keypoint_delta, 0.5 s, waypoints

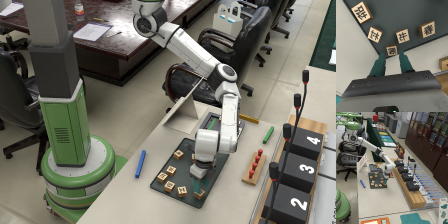R 147 977 835, 1 100 0, 66 -1 75, 39. Base. Camera 1042, 2 61 80, 100 -3 0

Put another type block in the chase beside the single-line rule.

R499512502500500499500501499 B500500500
